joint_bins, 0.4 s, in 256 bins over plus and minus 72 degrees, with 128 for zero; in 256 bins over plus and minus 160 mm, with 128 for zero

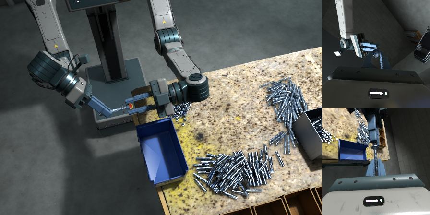R joints 62 -6 81 33 -98 101, 787 -61 1278, 52 61 -59, 77 -4 64, 8. L joints 66 -2 51 85 -91 -25, 789 11 1281, 0 -100 -7, 79 5 -62, 23. Torso joints 800. Camera 1210 -16 1999, -48 14 -87, 27 96 0

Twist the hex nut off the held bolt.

128 128 128 128 128 128 0 128 128 128 128 128 46 53 128
